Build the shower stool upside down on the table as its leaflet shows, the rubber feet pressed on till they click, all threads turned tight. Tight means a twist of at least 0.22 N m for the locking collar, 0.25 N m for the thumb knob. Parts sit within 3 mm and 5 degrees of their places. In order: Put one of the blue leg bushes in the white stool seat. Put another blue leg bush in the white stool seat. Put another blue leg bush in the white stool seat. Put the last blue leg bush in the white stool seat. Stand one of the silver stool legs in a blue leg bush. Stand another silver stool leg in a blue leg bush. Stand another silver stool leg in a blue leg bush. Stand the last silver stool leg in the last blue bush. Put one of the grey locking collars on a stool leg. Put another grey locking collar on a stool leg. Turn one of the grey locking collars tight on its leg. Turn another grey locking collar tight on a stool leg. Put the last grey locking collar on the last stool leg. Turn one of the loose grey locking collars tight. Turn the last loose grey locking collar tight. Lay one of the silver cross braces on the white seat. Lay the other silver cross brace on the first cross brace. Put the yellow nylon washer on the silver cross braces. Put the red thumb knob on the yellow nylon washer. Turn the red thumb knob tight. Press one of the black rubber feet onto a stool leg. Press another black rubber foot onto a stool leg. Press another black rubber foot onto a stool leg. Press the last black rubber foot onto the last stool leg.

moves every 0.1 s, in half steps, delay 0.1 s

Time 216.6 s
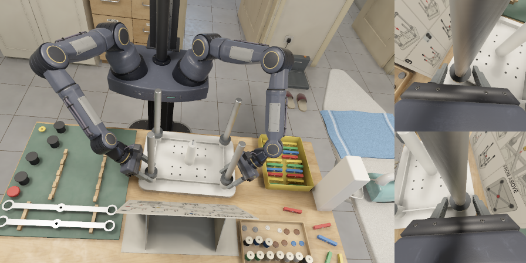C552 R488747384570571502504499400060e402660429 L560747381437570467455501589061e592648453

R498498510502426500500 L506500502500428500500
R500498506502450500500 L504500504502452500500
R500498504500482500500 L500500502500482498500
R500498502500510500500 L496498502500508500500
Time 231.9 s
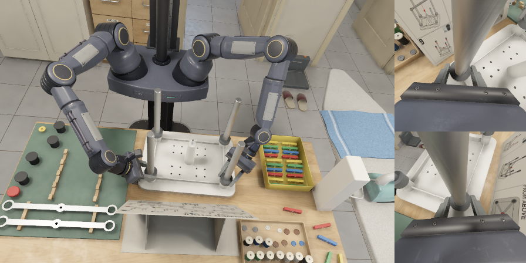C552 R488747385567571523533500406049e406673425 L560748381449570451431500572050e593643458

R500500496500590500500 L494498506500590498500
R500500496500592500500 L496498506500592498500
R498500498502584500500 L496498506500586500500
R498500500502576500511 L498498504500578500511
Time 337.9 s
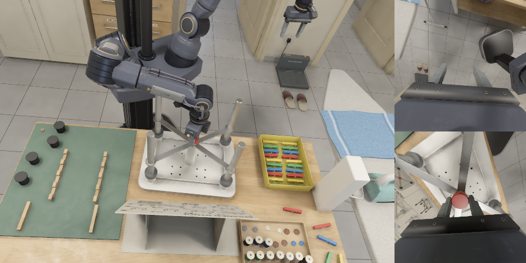C552 R526720408499600500540501592041e450643412 L626672527500600500401500486066e552605553

R499500502500526500500
R499500502500548500500
R499500502500568500500
R497500500500588500500
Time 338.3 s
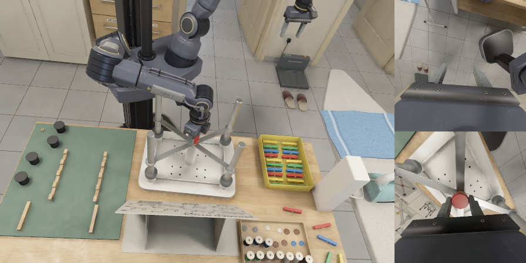C552 R526721408499600500556501583041e450641412 L626672527500600500401500486066e552605553

R497500500500606500500
R499500502500616500500e508480513
R499500502500618500500
R499500502500618500500
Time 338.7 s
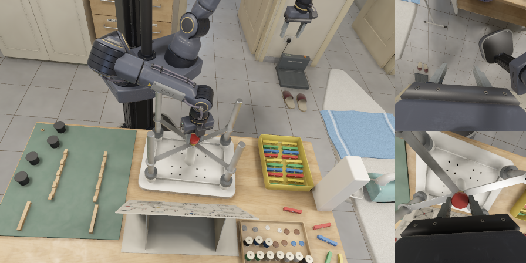C552 R525721408499600500597501525041e452637415 L626672527500600500401500486066e552604553

R499500502500618500500
R499500502500616500500e510482517
R499500502500616500500
R499500502500618500500
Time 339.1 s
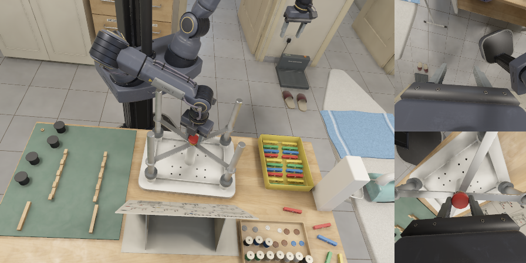C552 R525721408500600501582501443041e454632419 L626672527500600500401500486066e552604553

R499500502500618500500
R499500502500616500500
R499500502500614500500e514484518
R500500503500616500500
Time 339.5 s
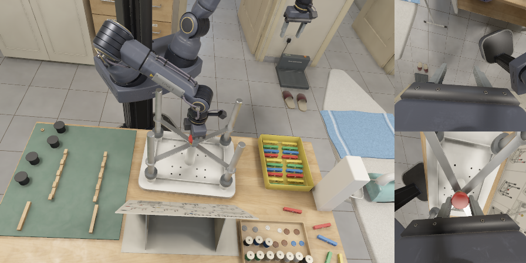C552 R525721408500600501511501401041e456627424 L626672527500600500401500486066e552605553

R500500503500618500500
R500500500500614500500
R500500500500618500500
R500500500500618500500
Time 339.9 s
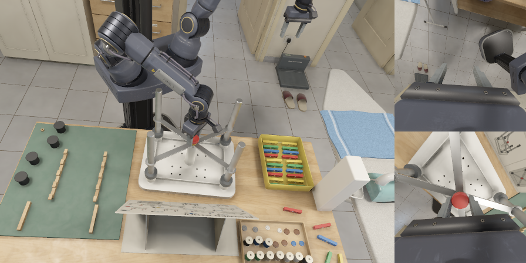C552 R525721408501600500433501425041e460623429 L626672527500600500401500486066e552604553

R500500500500616500500e519488522
R500500500500616500500
R500498500500616500500
R500498500500618500500
